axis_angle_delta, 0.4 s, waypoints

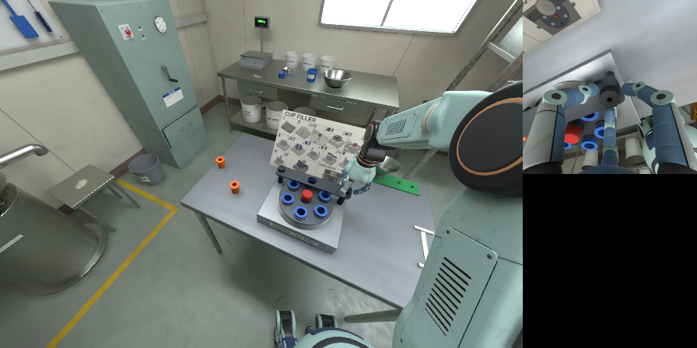R 472 -87 166, 1 1 -100, -97 -24 -1, 40, tips 0 -28 147, 24 14 146, -25 14 147. Base. Camera 52 216 706, 66 5 -75, 7 -100 0

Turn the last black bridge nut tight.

position: 0.0 0.0 0.0; rotation: 0.00 -0.01 1.00 51.2; gripper: 4.1; thumb: 0.0 0.0 0.0; middle: -0.1 0.0 0.0
